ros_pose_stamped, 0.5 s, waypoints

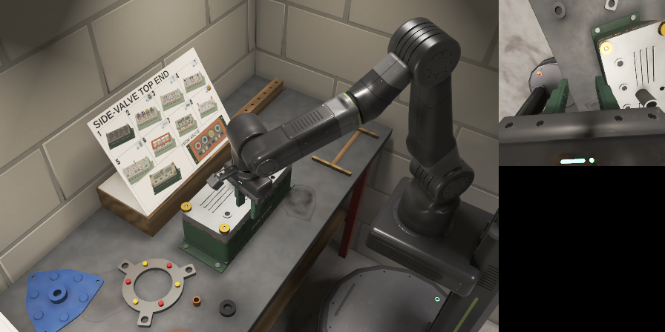R 391 388 259, 0 0 -100, 98 -22 0, 40. Base. Camera -27 995 1149, 39 -58 -71, -82 -57 0
pose: {position: {x: 0.3912, y: 0.3885, z: 0.2592}, orientation: {x: 0.781, y: 0.625, z: 0.001, w: 0.001}}
gripper: {position: 0.0397}
base: {forward: 0.0000, left: 0.0000, turn_left: 0.000}

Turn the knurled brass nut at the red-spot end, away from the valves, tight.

pose: {position: {x: 0.3840, y: 0.3884, z: 0.2572}, orientation: {x: 0.781, y: 0.625, z: -0.002, w: 0.001}}
